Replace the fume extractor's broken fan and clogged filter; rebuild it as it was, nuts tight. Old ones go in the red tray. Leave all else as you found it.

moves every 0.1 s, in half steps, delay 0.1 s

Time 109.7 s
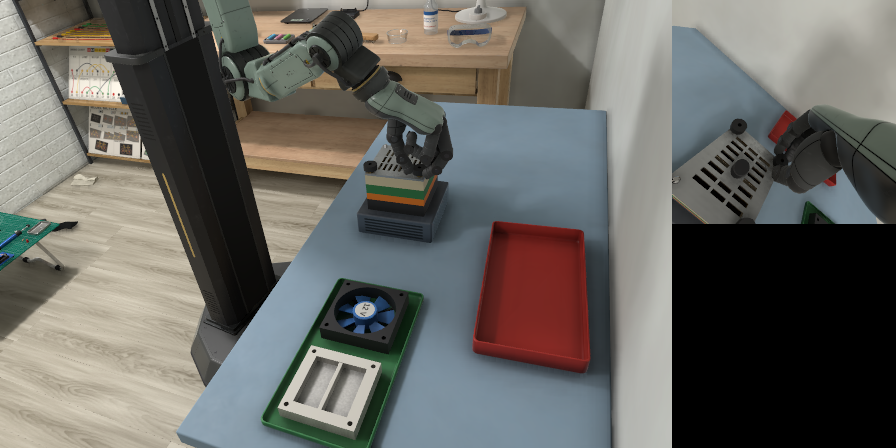C536 R524616445500600500598500479016t519538648i531573650m508573650r487552567e445588512

R499500498501416502500t501509497m500495498
R499500498502420499500t500505499i499498499m500497499
R498500501502430499500t500500501i499500500m500500501
R498498501501466502500t500499500i500501500m500501500
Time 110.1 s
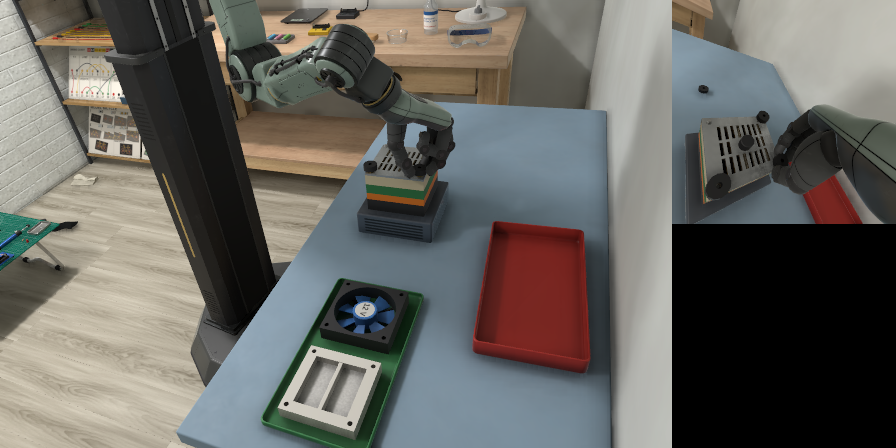C536 R524616445501600500592500540016t519538648i531573649m508573650r487552567e453583498

R498500501501516502500m500501500
R498500501500556500500t500499500i500501500m500501500
R498500501500578500500t500499500m500501500
R498500501500586500500t500496500i500505500m500504500
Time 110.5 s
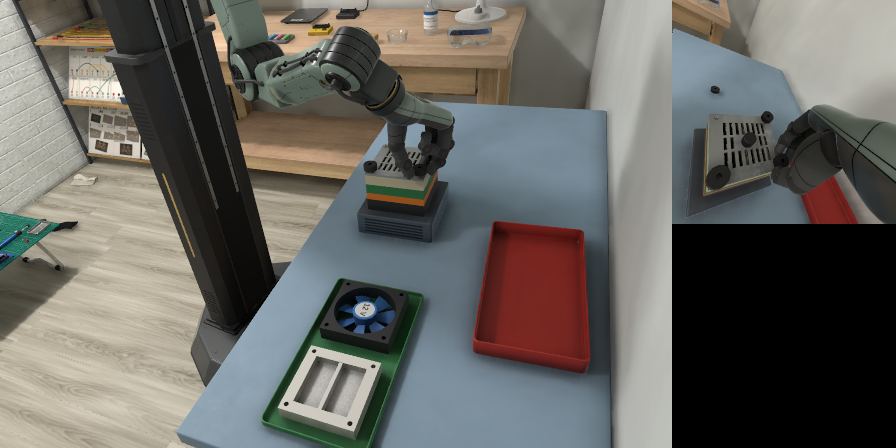C536 R524616445500600500593500536020t519536648i531575650m508575650r487552567e452584498

R500500500498584501500i500505500m500504499
R502500499497578499500t500498500i500503500m500503499
R501498502497574499500r500499501
R501498502497570499500r500498506
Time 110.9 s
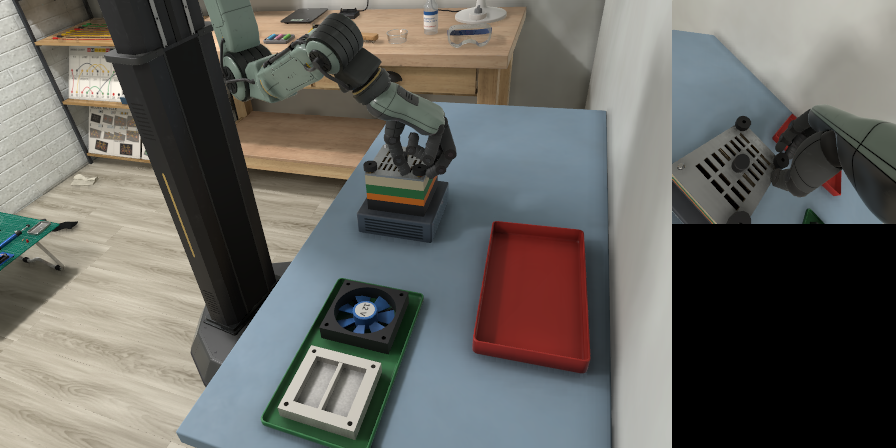C536 R524616445500600501597501475028t519533648i531580650m508580650r487552567e445588512

R500498500497568499500t500499500r500496508
R500498500497566499500r500497508
R502498499497566499500r500499506
R503500501498566501500
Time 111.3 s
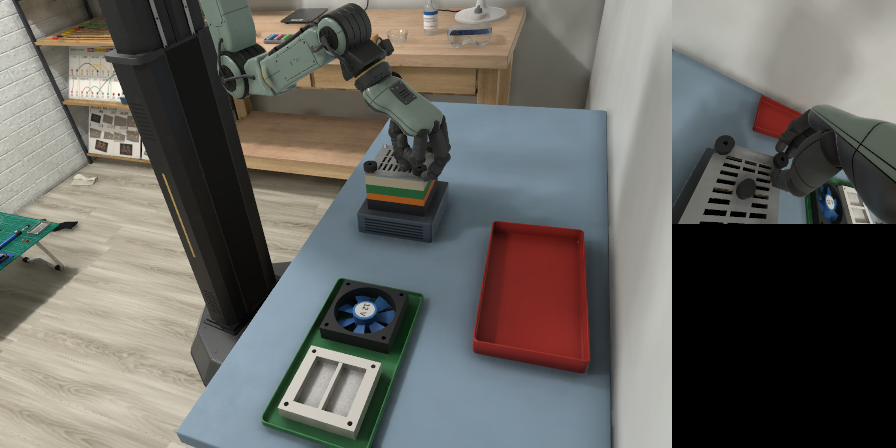C536 R524616446500600501572500431029t519532648i531580650m508580650r487548575e442589519

R503500501500566500500r500501502
R503498501500568500500
R502498499498570501500r500500501
R502500499498574501500t501503500i500497500m500497500
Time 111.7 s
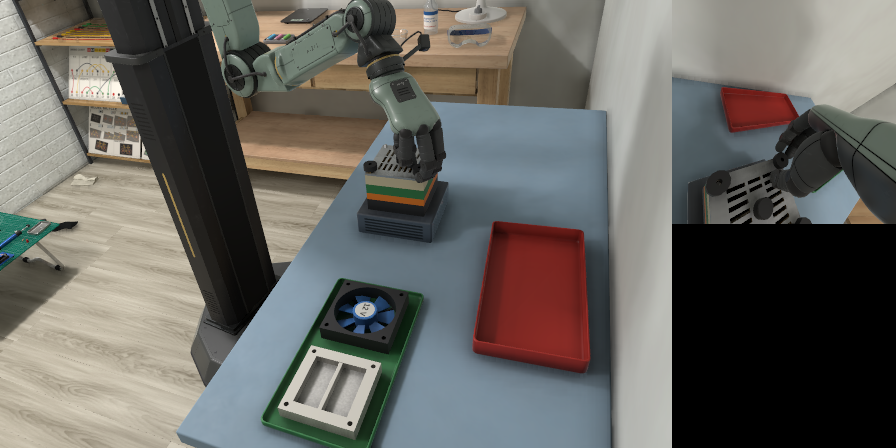C536 R524616446501600501529501404029t519532648i531580650m508580650r487549579e445589520

R503500501498578501500t501505500i500496500m500496500
R503498501499574503500i500496500m500496500
R502498499501564502500t500504500i500496500m500496500
R502498499501536502500t500501500i499499500m500499500
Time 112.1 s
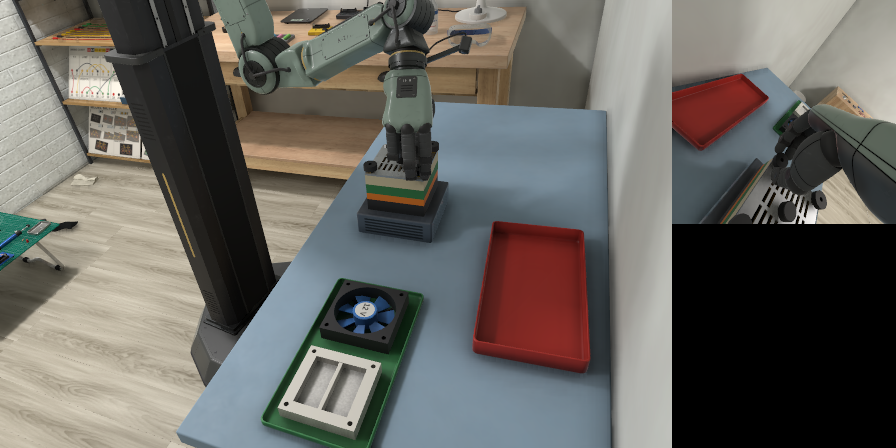C536 R524616446501600499473500404021t520536648i531576650m508577650r487548579e456586516

R500498500501492502500t501514496i498494498m499494498r500500498
R498500501501454502500t504527490i498488496m499489495r500500496
R497500499500430500500t503522492i499489496m499491495
R497498499499422498500t502523492i498488496m500491496r500500496
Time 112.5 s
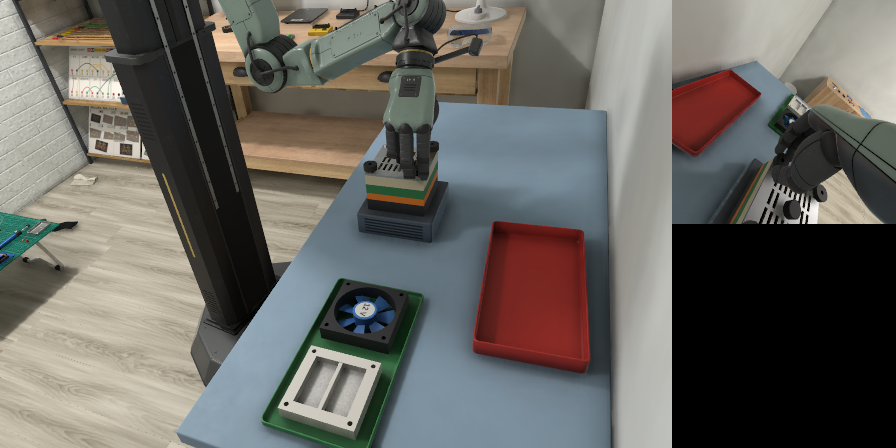C536 R525616446500600500473500404015t520539648i530575649m508573649r487548577e457586515

R499498498499424498500t501524491i498487496m500490496r500500497
R499498498499426498500m500491496r500500497
R499498498499428498500t500523491i498488496r500501497
R499498498499432498500t500522492i498489496m500492497r500501497
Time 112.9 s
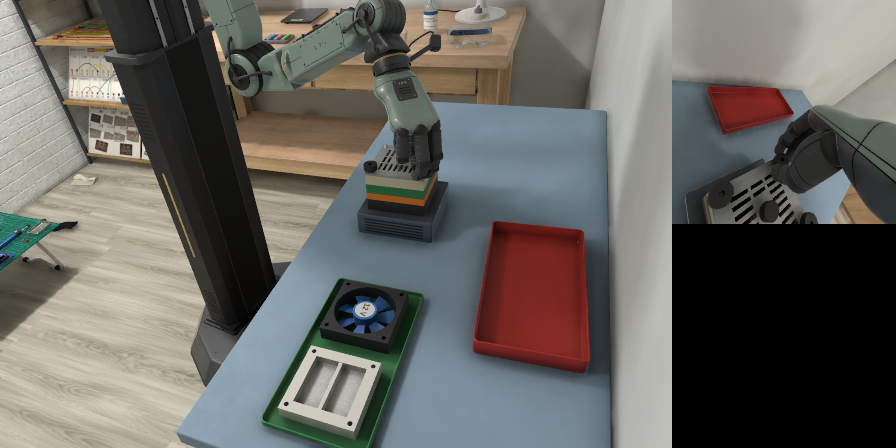C536 R524616446500600500529500404014t521540648i531574649m508573648r487548573e445589520

R499498498499434498500t499520493r500501497
R499498498499434498500t499519493i498490497m500493497r500501497
R499498498502434499500t499518494i498491497m500493497
R499498498502432499500t499517494r499502499
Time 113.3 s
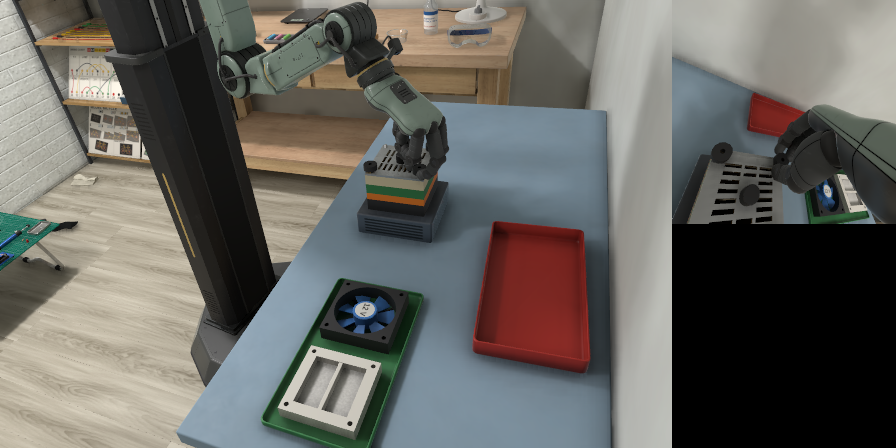C536 R524616446500600499572500431014t521540648i531574649m508573649r487550569e442589520

R501498497500432500500m500493497
R502498499500430500500t500516494r500501499
R500498500502426499500
R499498498502422499500t500519494i499490497m500492497
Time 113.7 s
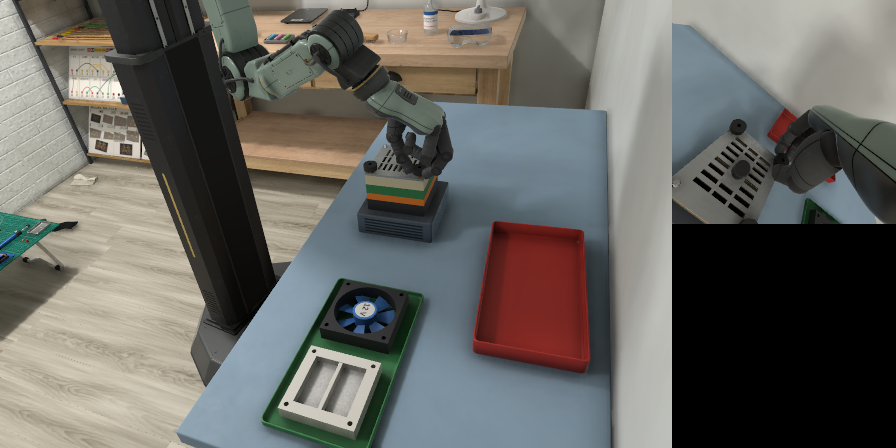C536 R524616445500600499597500476015t520540648i530574649m508574649r486552568e445588512

R501498497502416499500t500521492i499489496m500491496
R502498499502416499500t500513496i499493498m500495498
R500498500500428500500t500502500i499499500m500499500
R500498500501456502500t500499500i499501500m500501500
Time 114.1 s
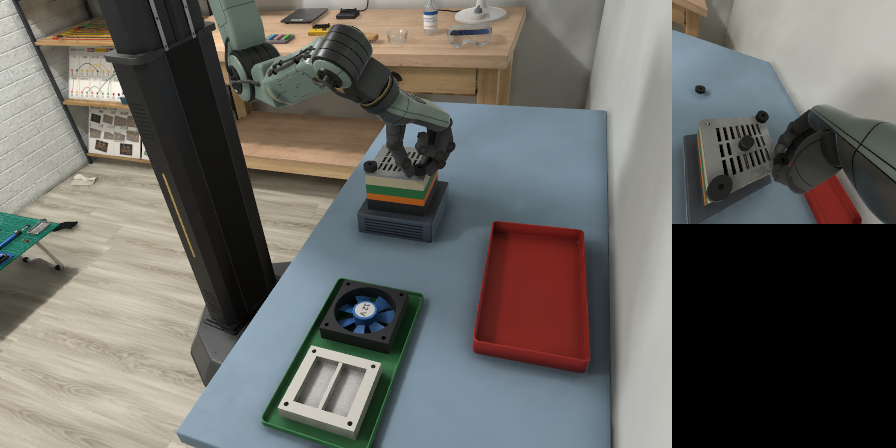C536 R524616445501600500593499537015t520540647i531574649m508574649r486552567e452584498

R500498500501506502500i499501500
R499498503501550502500i500501500m500501500
R499498503500576500500t500500499i500501500m500502500
R499500503500584500500t501498500i500503500m500503500
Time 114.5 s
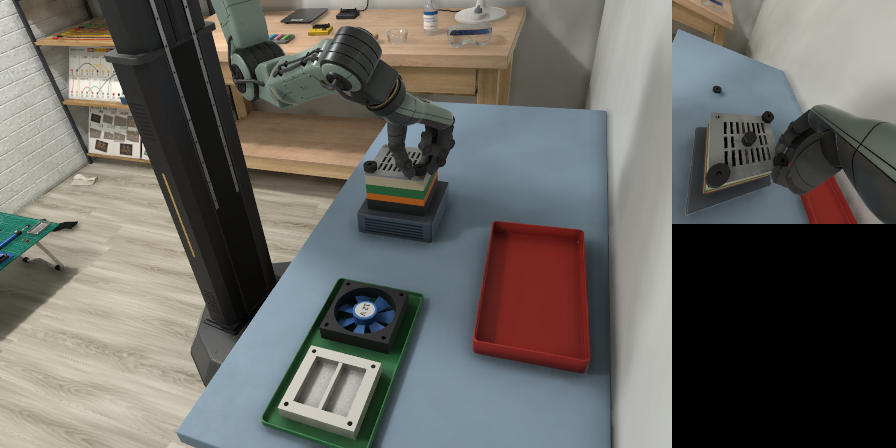C536 R524616445500600500592500538019t519537648i531576650m508575649r486552567e453583497

R499500503500582500500
R501500502497580499500i500501500m500502500
R500500500497574499500m500500499
R500500500497568499500t500498500i500501500m500501500r500498505
